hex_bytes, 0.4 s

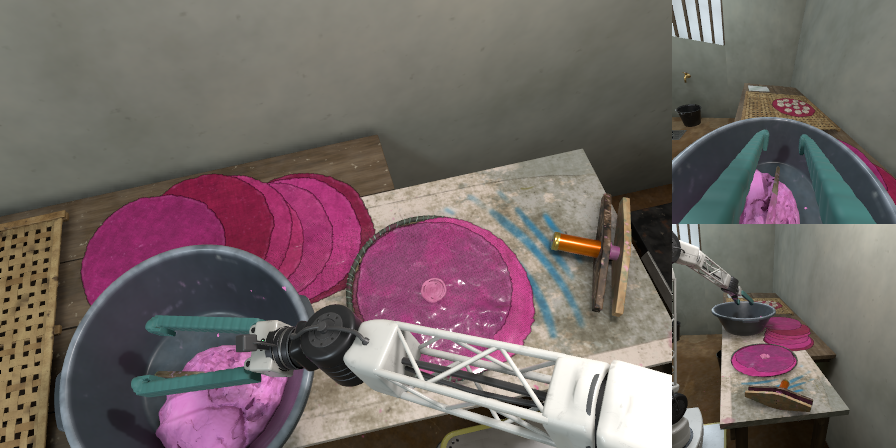R -416 915 250, -88 47 11, 9 -5 99, 79. Camera 1134, -8 87 49, 100 9 0

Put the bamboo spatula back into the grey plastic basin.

93A8196507CF8767E2951
